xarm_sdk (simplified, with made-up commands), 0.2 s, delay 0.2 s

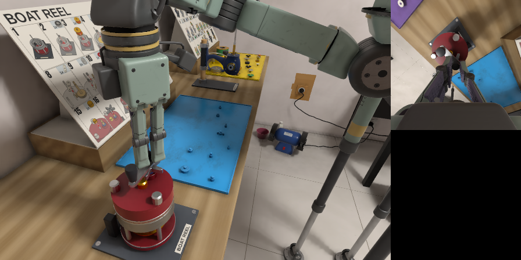R 677 238 168, 0 0 -100, 61 -79 0, 16. Camera 586 512 387, 5 -84 -55, -100 -6 1
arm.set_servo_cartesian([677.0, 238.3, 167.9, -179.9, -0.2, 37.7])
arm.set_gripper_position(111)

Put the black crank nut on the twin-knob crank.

arm.set_servo_cartesian([676.7, 238.2, 165.4, -179.9, -0.2, 26.6])
arm.set_gripper_position(3)
